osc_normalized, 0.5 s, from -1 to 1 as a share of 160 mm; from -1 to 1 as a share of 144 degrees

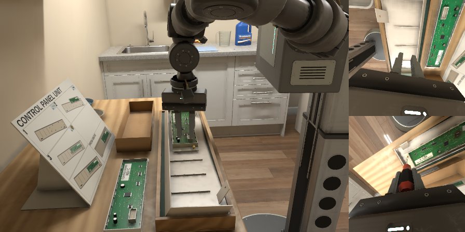R 423 -196 241, -1 0 -100, 16 99 0, 28. L 404 305 188, -1 1 -100, 100 -10 -1, 22. Base. Camera 374 969 516, 8 -92 -38, -100 -7 -3

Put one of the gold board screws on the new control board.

[-0.002, -0.119, 0.096, -0.004, -0.002, -0.295, 1.00, -0.087, -0.743, -0.221, -0.001, -0.002, 0.062, 0.61, 0.000, 0.000, 0.000]
